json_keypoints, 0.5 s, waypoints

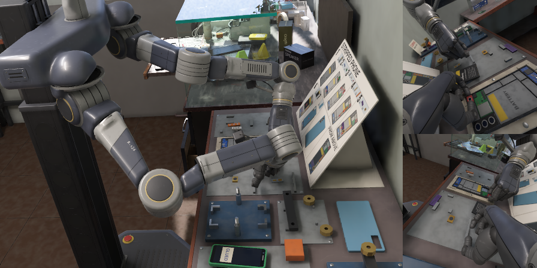R 477 -149 20, -35 -1 -94, 11 99 -5, 9, tips 18 30 106, 18 64 108, 6 43 74, -10 40 66, -22 39 59. L 529 22 10, -20 0 -98, 1 100 0, 4, tips 18 -33 106, 18 -60 108, 7 -44 68, -10 -41 61, -21 -40 55. Base. Camera 492 -1100 765, -13 84 -52, 99 8 -11
{"right": {"points": [518.8, -148.2, 132.4, 475.5, -163.8, 20.7, 478.7, -135.0, 19.1], "thumb": [17.6, 29.7, 106.2], "index": [17.8, 64.2, 107.8], "middle": [6.1, 43.3, 74.2], "ring": [-9.8, 40.1, 66.2], "little": [-21.6, 38.9, 59.3]}, "left": {"points": [552.5, 21.7, 127.3, 529.0, 33.8, 9.6, 528.8, 9.6, 9.7], "thumb": [17.7, -32.6, 106.2], "index": [18.1, -60.0, 107.9], "middle": [6.5, -43.6, 67.8], "ring": [-9.7, -41.0, 60.9], "little": [-21.3, -40.4, 55.0]}, "base": [0.0, 0.0, 0.000]}

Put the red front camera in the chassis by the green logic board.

{"right": {"points": [518.7, -148.2, 132.6, 475.4, -163.7, 20.8, 478.6, -135.1, 19.3], "thumb": [17.7, 29.4, 105.9], "index": [17.7, 64.6, 107.6], "middle": [6.1, 43.3, 74.6], "ring": [-9.8, 39.9, 66.3], "little": [-21.2, 38.9, 58.9]}, "left": {"points": [552.5, 21.2, 127.8, 529.0, 35.5, 10.1, 528.8, 6.8, 10.2], "thumb": [17.7, -30.4, 106.5], "index": [18.0, -63.1, 108.1], "middle": [6.5, -43.6, 70.8], "ring": [-9.7, -41.0, 62.9], "little": [-21.3, -40.4, 57.0]}}
